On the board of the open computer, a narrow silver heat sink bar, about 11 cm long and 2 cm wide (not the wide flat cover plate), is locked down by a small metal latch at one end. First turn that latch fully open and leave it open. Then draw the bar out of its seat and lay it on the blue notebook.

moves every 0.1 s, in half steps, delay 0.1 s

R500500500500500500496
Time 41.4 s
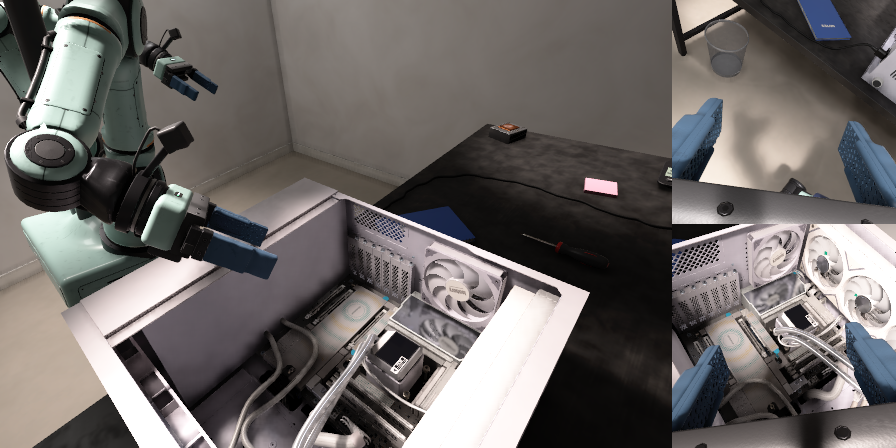C535 R469568337581558509530473409094e411506401 L398563511579557476479488403094e287508495

R508500506498496502500
R518502514494490508493
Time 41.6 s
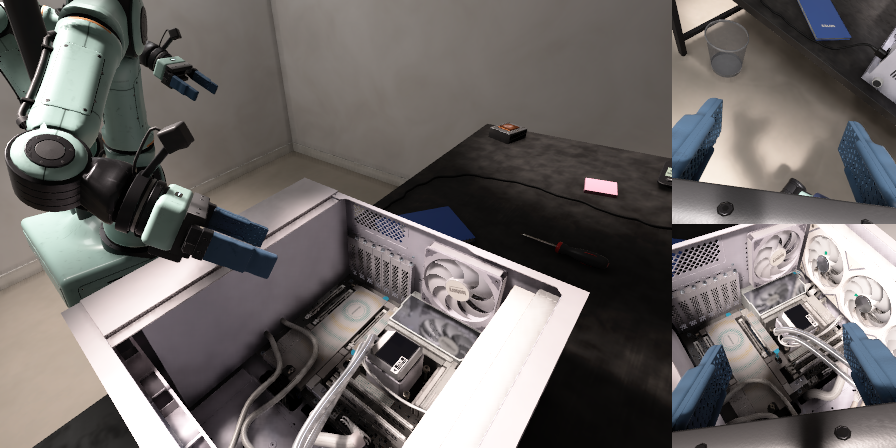C535 R469568337581558509530473409090e411506401 L398563511579557476479488403094e287508495

R532506524490480514500
R544510532484472520492
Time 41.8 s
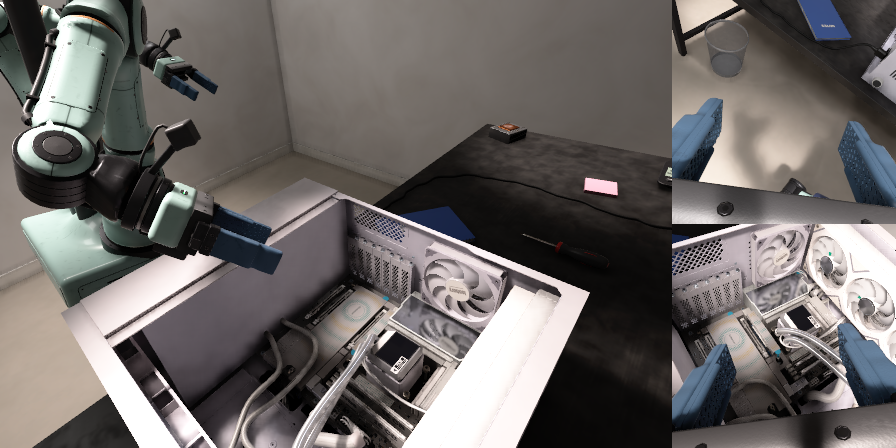C535 R470568338579560511534472410083e411506401 L398563511579557476479488403094e287508495

R550516535482468524500
R552518535480466524492
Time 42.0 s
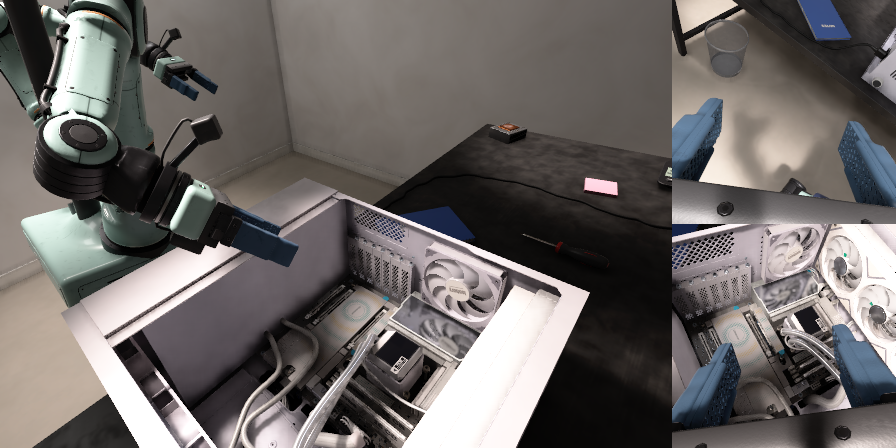C535 R474569341574566515543470415075e412507401 L398563511579557476479488403094e287508495

R548524531480466526500
R546530528480464526491
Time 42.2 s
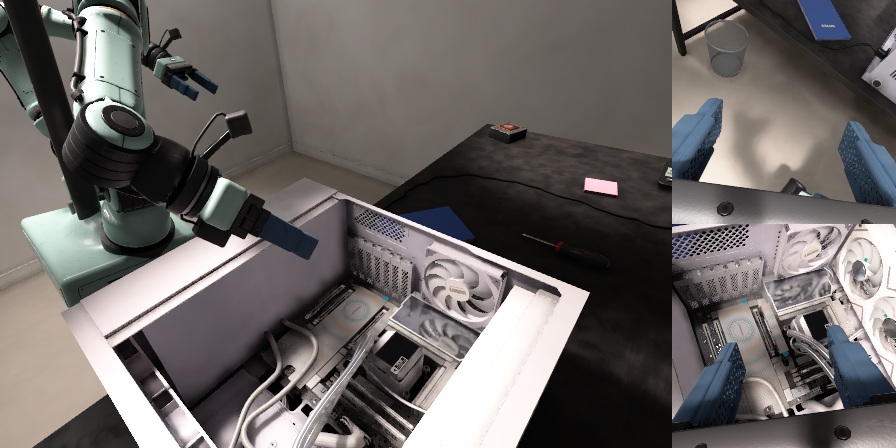C535 R479570344567572518554469422067e413507401 L398563511579557476479488403094e287508495

R542538522480464526500
R536546514480464524490
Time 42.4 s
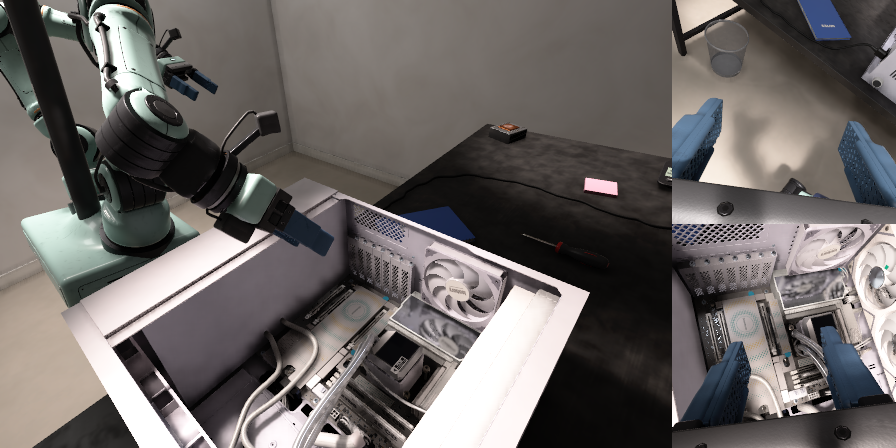C535 R483573346559578520565470430058e415508400 L398563511579557476479488403094e287508495

R528556506482464524500
R522568498482464524491
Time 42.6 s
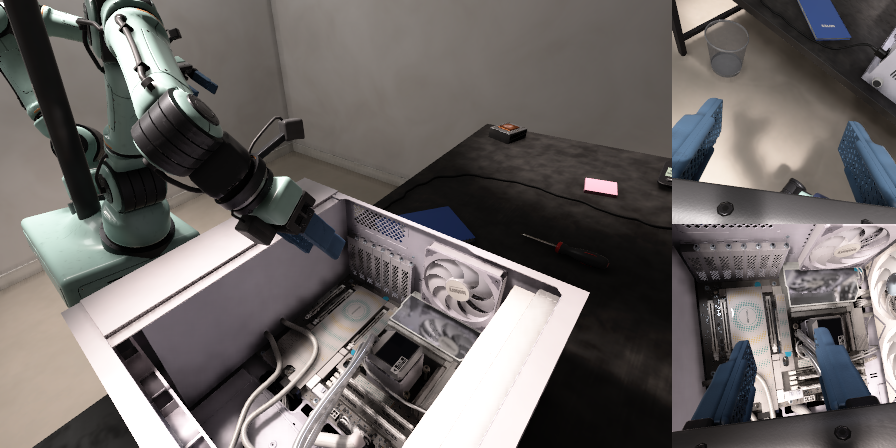C535 R486577348551584521574471439048e417510398 L398563511579557476479488403094e287508495

R514574490480464524500
R510574486480464522492
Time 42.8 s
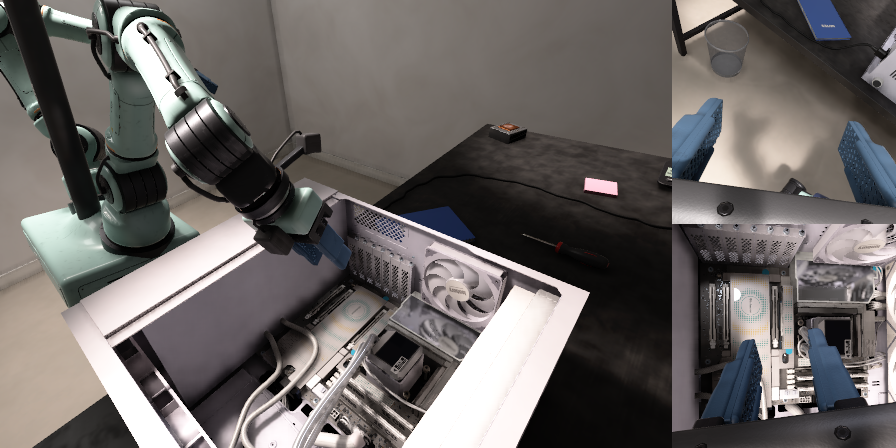C535 R488583347542588522582474449039e421512395 L398563511579557476479488403094e287508495

R506566486480462520500
R504560486482460520494
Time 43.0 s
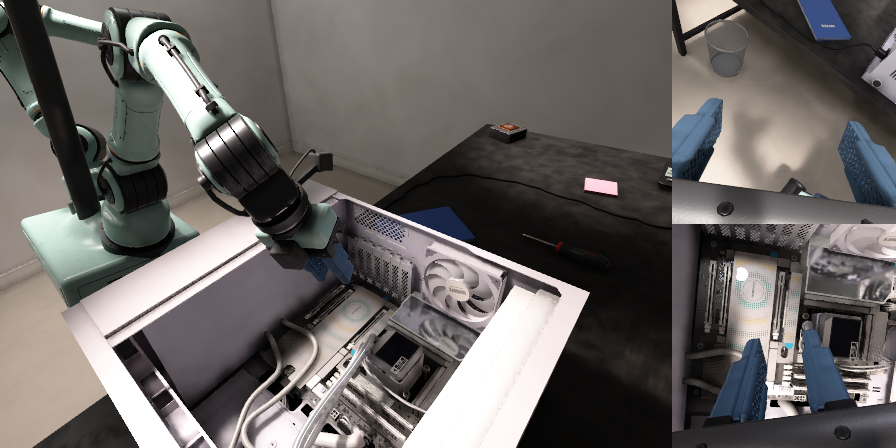C535 R488590346533592521589477460031e424515392 L398563511579557476479488403094e287508495

R500552486482460518500
R500548486484460518494
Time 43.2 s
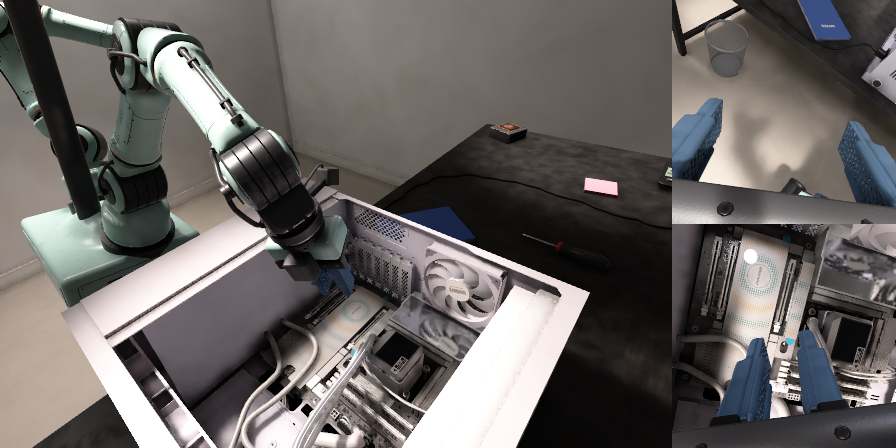C535 R489595345525595519594481473025e428518390 L398563511579557476479488403094e287508495

R498542486484458516500
R498538488484458514481
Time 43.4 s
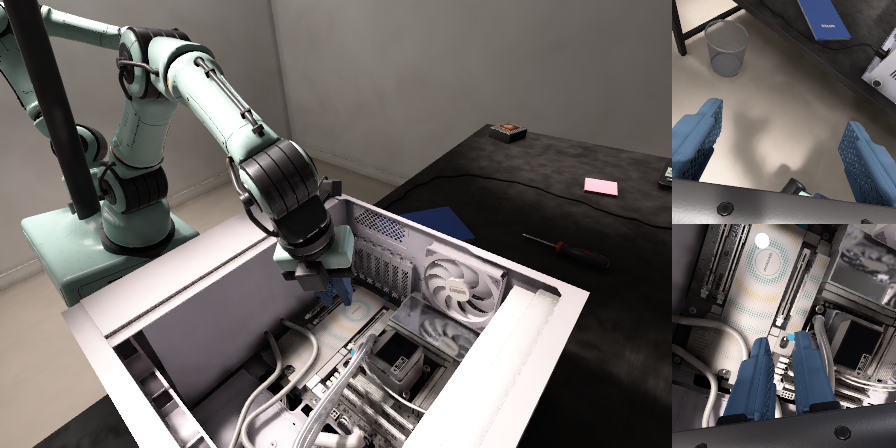C535 R489599344518597517598485485019e430521388 L398563511579557476479488403094e287508495

R496534488484458514500
R494532488484458514500
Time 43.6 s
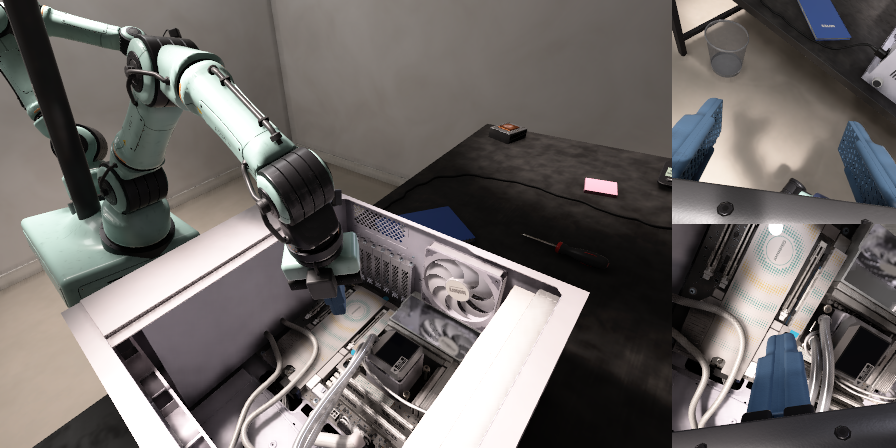C535 R489602343512598514599488499000e433524387 L398563511579557476479488403094e287508495

R494532488484456514500
R494532488486456514500
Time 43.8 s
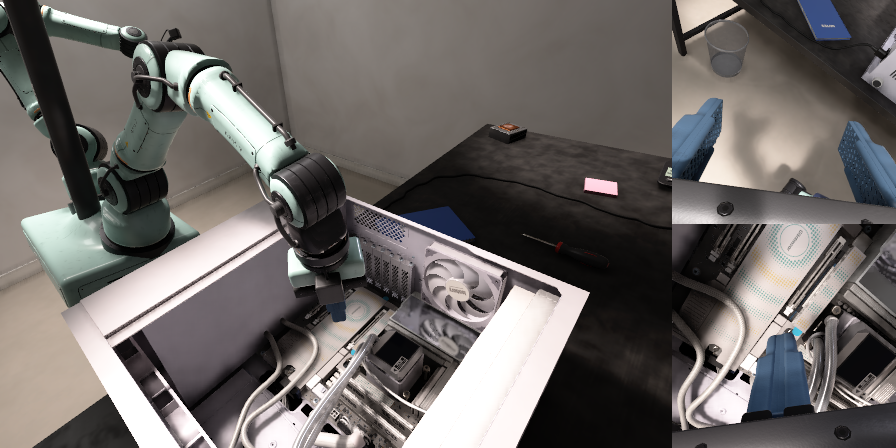C535 R488605341506599511599493512000e434525387 L398563511579557476479488403094e287508495

R496530488486458514500
R496530490486458514500
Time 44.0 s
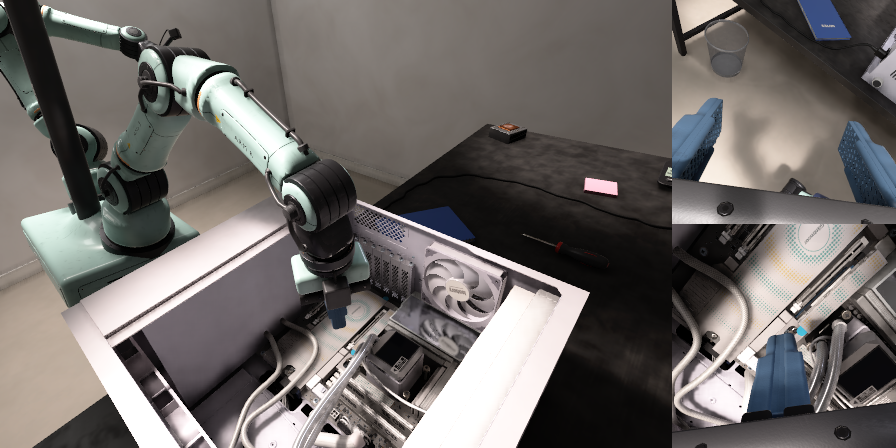C535 R487608340500600507597498525000e436527387 L398563511579557476479488403094e287508495

R496530490484456514500
R494530490484456512500
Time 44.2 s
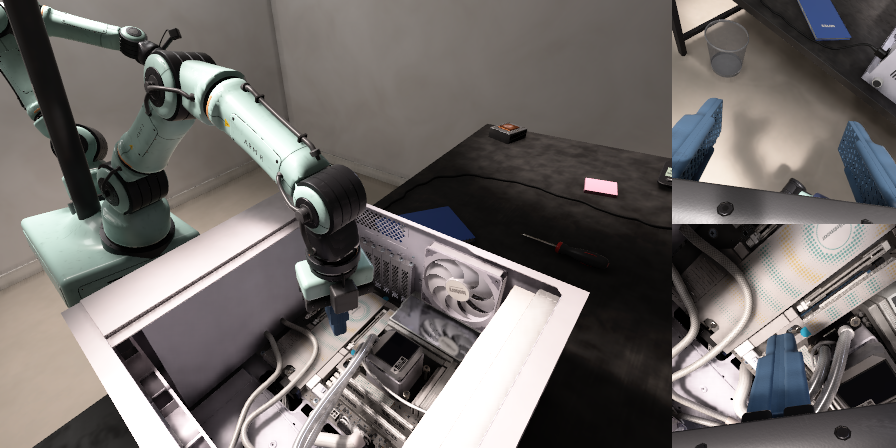C535 R487610340495600502593503537000e437529387 L398563511579557476479488403094e287508495

R494530492484456514500
R494530492486458514500
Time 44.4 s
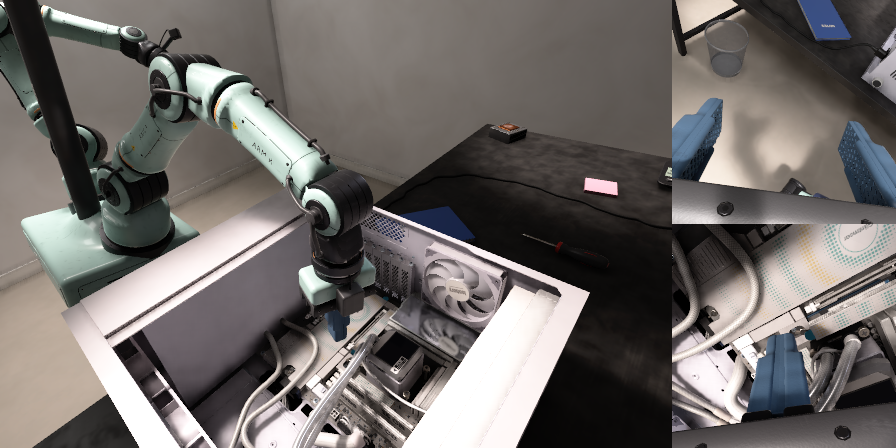C535 R487613339492600497587509549000e439530387 L398563511579557476479488403094e287508495

R496530494486458514500
R496530492486458512500
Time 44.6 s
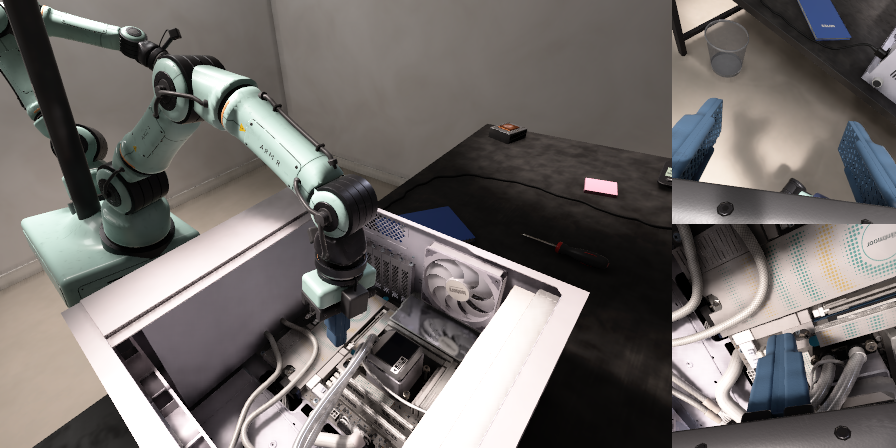C535 R486615338488599491579515559000e440530388 L398563511579557476479488403094e287508495

R496528494486458512500
R496526494486460512500e504502506
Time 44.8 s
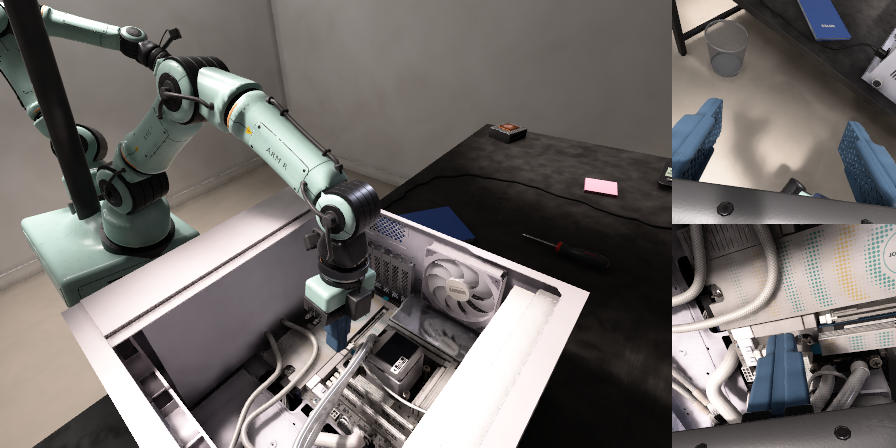C535 R486618337486598485570520568000e440531389 L398563511579557476479488403094e287508495

R498522496488466512500
R498518498490472508500
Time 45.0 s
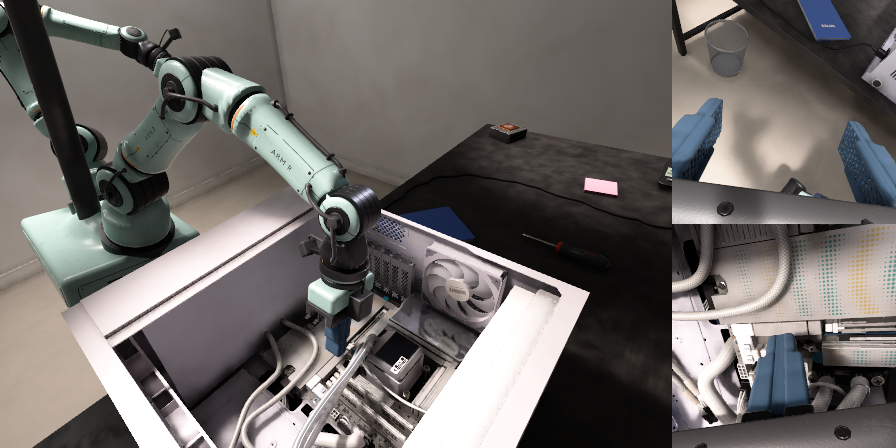C535 R486620337484597480561526575000e441531390 L398563511579557476479488403094e287508495

R498512498494482506500
R500506500496490502500
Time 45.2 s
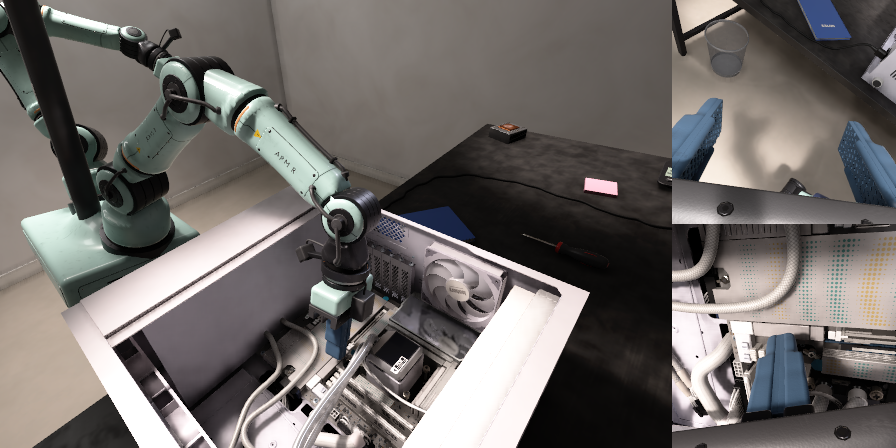C535 R485622337484596476554529579000e441531390 L398563511579557476479488403094e287509495

hold
hold
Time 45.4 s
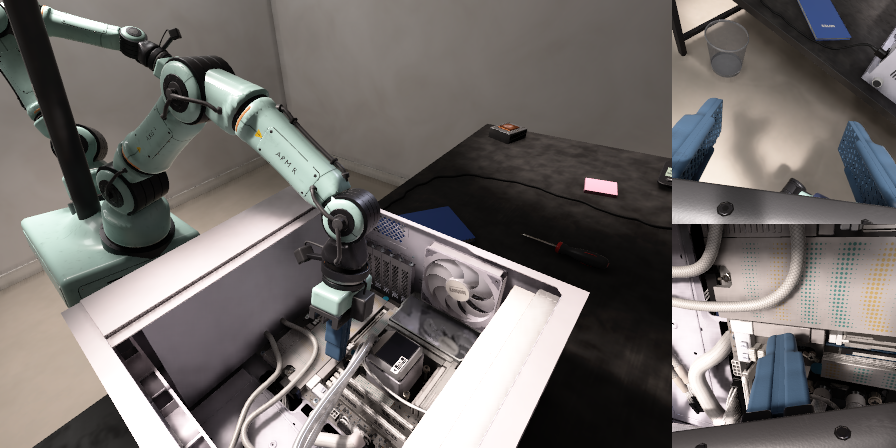C535 R485622337484595474551531580000e441531390 L398563511579557476479488403094e287509495

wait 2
R498504504
R496508506
